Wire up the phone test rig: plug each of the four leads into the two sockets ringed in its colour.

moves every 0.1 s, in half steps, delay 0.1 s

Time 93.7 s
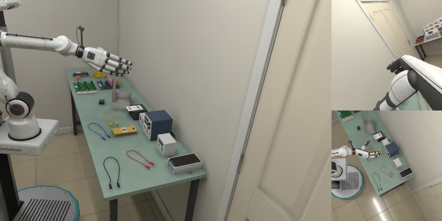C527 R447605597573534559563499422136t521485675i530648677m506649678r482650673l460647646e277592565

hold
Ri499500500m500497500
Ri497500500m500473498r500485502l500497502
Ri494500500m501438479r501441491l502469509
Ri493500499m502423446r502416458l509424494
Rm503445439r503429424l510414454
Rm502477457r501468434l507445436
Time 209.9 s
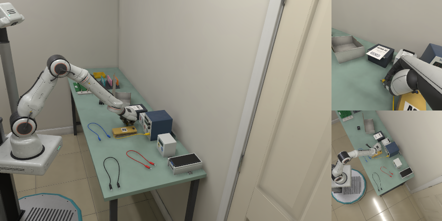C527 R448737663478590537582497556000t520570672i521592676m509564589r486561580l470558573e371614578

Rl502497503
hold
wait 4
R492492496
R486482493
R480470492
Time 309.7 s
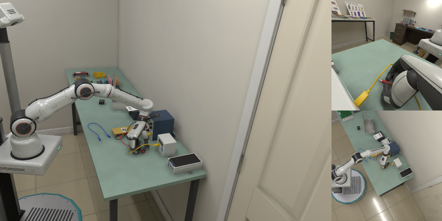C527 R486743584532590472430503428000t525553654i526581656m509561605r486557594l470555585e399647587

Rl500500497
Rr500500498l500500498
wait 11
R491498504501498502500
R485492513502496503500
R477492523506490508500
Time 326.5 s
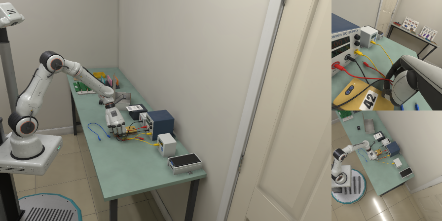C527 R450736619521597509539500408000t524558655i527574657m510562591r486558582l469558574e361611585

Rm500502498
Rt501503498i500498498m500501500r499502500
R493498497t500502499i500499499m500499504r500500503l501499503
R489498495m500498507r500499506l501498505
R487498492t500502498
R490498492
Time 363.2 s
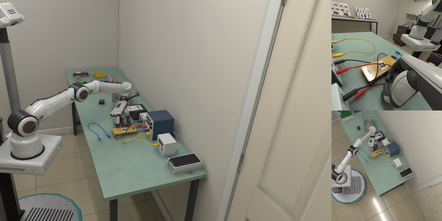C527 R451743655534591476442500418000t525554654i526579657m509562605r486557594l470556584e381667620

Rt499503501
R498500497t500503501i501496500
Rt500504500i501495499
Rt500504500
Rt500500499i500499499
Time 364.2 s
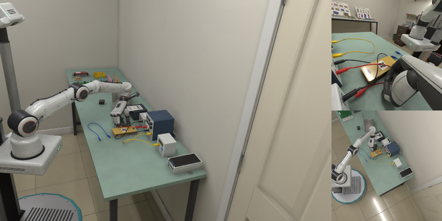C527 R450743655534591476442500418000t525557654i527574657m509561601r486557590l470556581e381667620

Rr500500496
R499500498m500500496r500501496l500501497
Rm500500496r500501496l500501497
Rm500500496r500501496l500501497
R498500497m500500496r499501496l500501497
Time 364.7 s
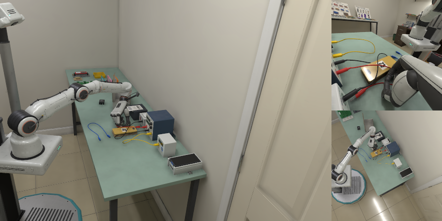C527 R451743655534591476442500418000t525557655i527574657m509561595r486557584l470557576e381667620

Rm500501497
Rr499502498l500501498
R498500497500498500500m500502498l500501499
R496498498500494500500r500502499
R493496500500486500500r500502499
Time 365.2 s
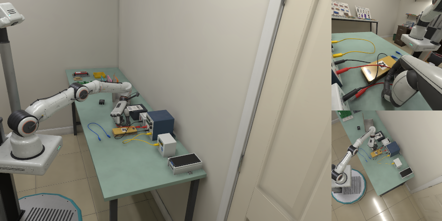C527 R451743655534591476443500418000t525557655i527574657m509563590r486559580l469559573e381666620

R491494501500476500500
R487490502500468500500t501511495i502489494
R487488502500466500500t501512494i502488493
R488488503500466500500
R486488505500464500500
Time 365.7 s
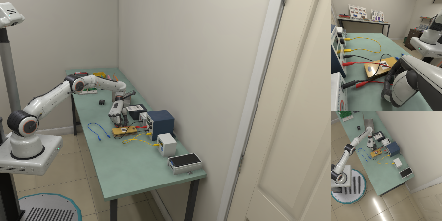C527 R449742656539591484463500407000t525557655i526574657m509564589r486561580l469559572e375652619

R483490507500464500500
R482490510500464500500
R480492513500464500500
R478494517502464499500
R476496521500464500500
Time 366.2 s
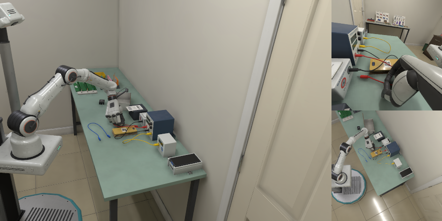C527 R445740660542591498497499400000t525557655i526574657m509564589r486561580l469559572e366638615

R472496523500464500500
R466498525501466502500
R461498529501468502500
R455498523500470500500
R447500507500474500500
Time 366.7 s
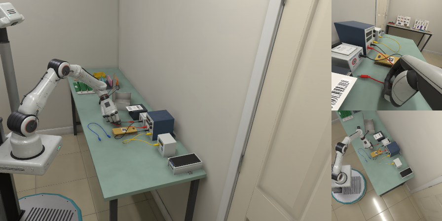C527 R437740668540591512530500405000t525557655i526574657m509564589r486561580l469559572e358629612

R446502484502484499500
R446502466500492500500
R452502460501496502500
R458502463501498502500
R468500471498498501500
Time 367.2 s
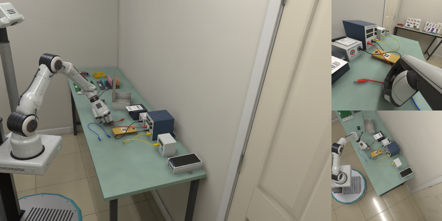C527 R423741664538590519544500410000t525557655i526574657m509564589r486561580l469559572e350620606

R478500481
R488500489
hold
hold
hold
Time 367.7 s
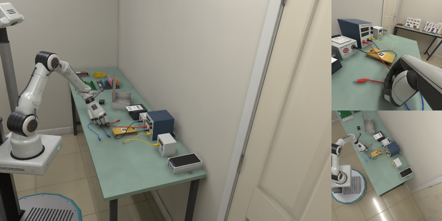C527 R418741660538591519545500411000t525557655i527574657m509564589r486561580l469559572e347617603

Rt501510495i502490494
Rt501508495i502492494m500500501r500500501
R502498499t500500498i500501497m500497505r500499502l500500503
R504498499t500490499i499512499m499500509r500497509l501497506
R506498498t500487501i498515500m499499509r500498507l501496510
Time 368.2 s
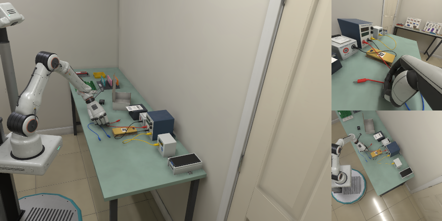C527 R418741660537591518545500411000t525557654i527575656m509562592r486560581l469559574e347617603

R505498497t500488501i498514501m500500506r500499505
R505498497i499506500m500500503r500500503l501499506
Rm500500503r500500503
Ri500499500m500500503r500500503
Rm500500503r500500503
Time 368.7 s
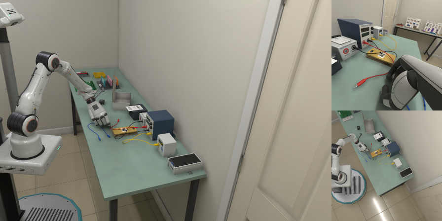C527 R419741660537591518545500411011t525543654i525590656m509562601r486558590l470555584e348617603

Rm500500503
Rm500500503r500499502
R500492500
R500482500
R502466499500498500500
R506446498500496500500
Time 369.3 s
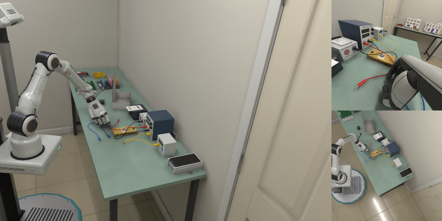C527 R419739660537591519545500411011t525543654i525590657m509561605r486557593l470555585e348617603

R520442501502492499500
R538460506502484499500
R546480507500482500500
R541490506500484500500
R529492504502488499500
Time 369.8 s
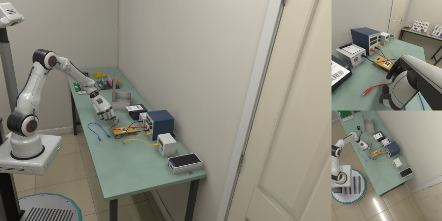C527 R427729661535591523555500417011t525543654i525590657m509561605r486557593l470555585e348612596

R517494500502492499500
R507496500502496499500
hold
hold
hold
R502500499500496500500
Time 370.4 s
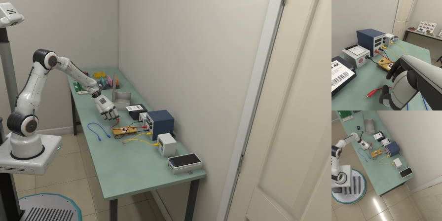C527 R431728662534591526560500420011t525543654i525590657m509561605r486557593l470555585e349612594

R503502501500490500500
R503506505500482500500
R504508509500474500500
R507508510502468499500
R507508510502466499500
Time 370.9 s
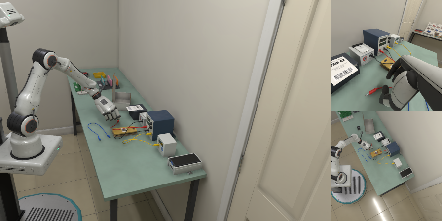C527 R432730664530591529570500428011t525543654i525590657m509561605r486557593l470555585e349611593

R506508513500464500500
R506508513500464500500
R506510513502464499500
R508510512502464499500
R506508513502464499500
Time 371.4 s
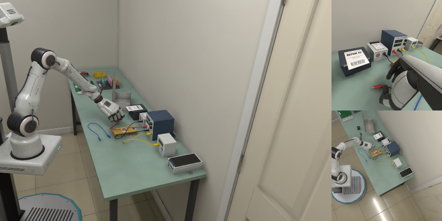C527 R433733668519591537590500456011t525543654i525590657m509561605r486557593l470555585e350609588

R508508512502464499500
R508508512503466501500
R506510513501466502500
R505510511500468500500
R507512510502474499500
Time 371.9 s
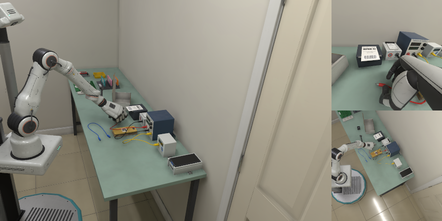C527 R435736673505591542599500488011t525543654i525590657m509561605r486557593l470555585e353609586

R504522507502480499500
R501528504502488499500
R499524503502494499500
R500514500
R500506500
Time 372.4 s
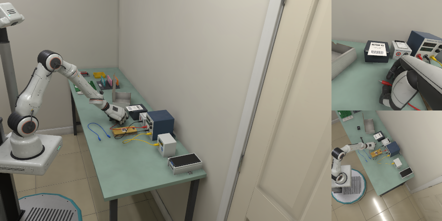C527 R435742675499591542600499505011t525543654i525590657m509561605r486557593l470555585e358611588

hold
hold
Rt500502500i500498500
Rt500505500i501496500
R499502498
R499504498i500496500
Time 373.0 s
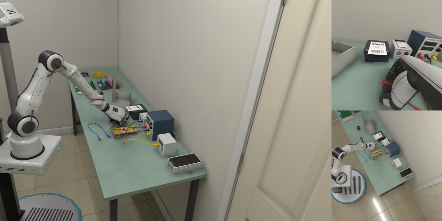C527 R435743675499591542600499504008t525545654i525588656m509561605r486557593l470555585e358612588

Rt499502501i500496501
Ri500496501
Rt499502501i500496501
Rt499503500i500495500
Rt499504500i500495500
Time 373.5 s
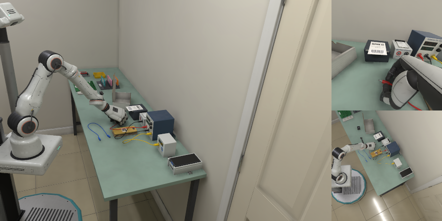C527 R435743675499591543600499504001t525549654i526581657m509562605r486557593l470555585e358612588

R499502498t499504500i500498500
Rt500507497i501493496m500500498r500500499l500500498
Rt501515492i503485491m500500496r500500496l501500496
Rt503522488i505478486m500500495
Rt502520489m500500495r500500496l501501496
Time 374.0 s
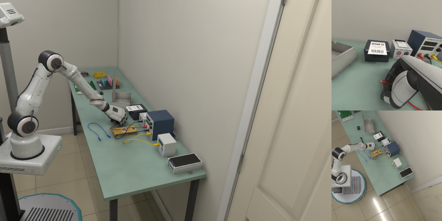C527 R435743675499591542600499504000t525552654i526578656m509562603r486557592l470555583e358612588

R499502498t503522489i505479487m500500495r500500496l501501496
Rm500500496r500500496
R499504498m500500496r500501496l500501497
Rm500500496r500501496l500501497
Rm500500496r499501496l500501497
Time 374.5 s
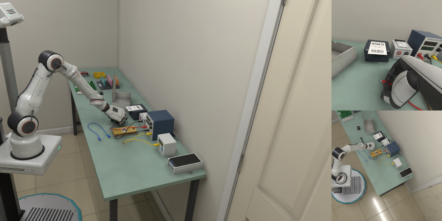C527 R435743675499591542600499505000t525553654i526577656m509562596r486557586l470557577e358612588

Rm500500496r499501496l500501497
hold
Rm500502498r500502498l500501498
hold
Rm500502499l502497503
Rl502497503
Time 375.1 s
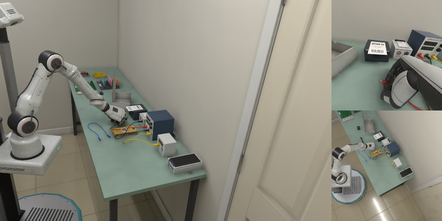C527 R435743675499591542600499505000t525553654i526577656m509564590r486559580l469559573e358612588

hold
Rl502498503
Rr499501499
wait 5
R500492500
R502478499500502500500
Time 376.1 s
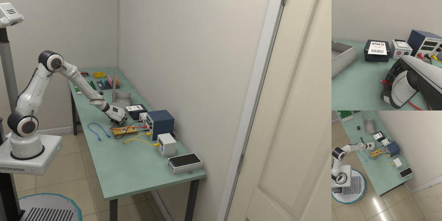C527 R435743675499591542600499505000t525553654i526577656m509564589r486560581l471554577e358612588

R504468495500512500500
R503466491500522500500
R504474488499530498500
R505482487499534498500
R505488487499536498500
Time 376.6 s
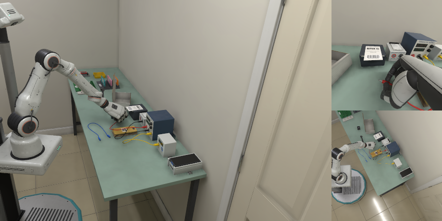C527 R437737674505591542599499490000t525553654i526577656m509564589r486560581l471554577e355610586

R507488486499536498500
R507490486499534498500
R507490486499536498500
R507490488497536499500
R508492487497536499500
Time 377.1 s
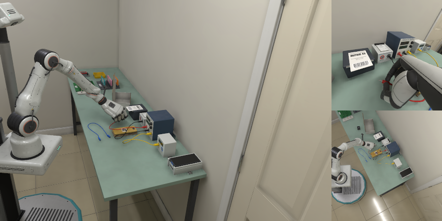C527 R439734670520590538591498458000t525553654i526577656m509564589r486560581l471554577e353611590

R511492488499534498500
R512492489499534498500
R515492490497536499500
R518494490497536499500
R526496492498536497500
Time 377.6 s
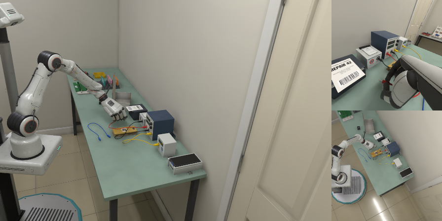C527 R443732666531591528572497430000t525553654i526577656m509564589r486560581l471554577e354615597

R532498493498534497500
R537502497496530498500
R540504499497526499500
R539504500497522499500
R531502499499516498500
